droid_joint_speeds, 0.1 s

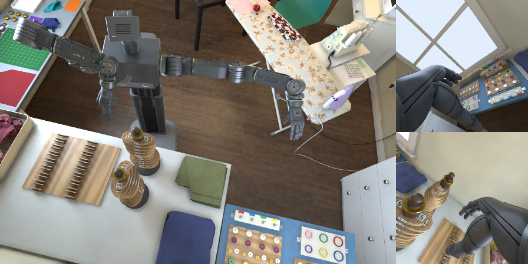R joints 160 26 -111 130 112 -76 106, 341 -55 586, 0 0 -100, 97 -25 0, 61, tips 12 2 104, 20 76 106, 6 76 106, -8 34 55, -18 32 50. L joints 141 85 -110 36 106 -73 -48, 400 756 560, 30 3 -95, -95 -9 -30, 81, tips 13 10 103, 18 -89 104, 3 -90 105, -11 -90 102, -24 -88 86. Torso joints 911. Base. Camera 896 248 1569, -42 7 -90, 0 100 8

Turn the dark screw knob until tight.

done
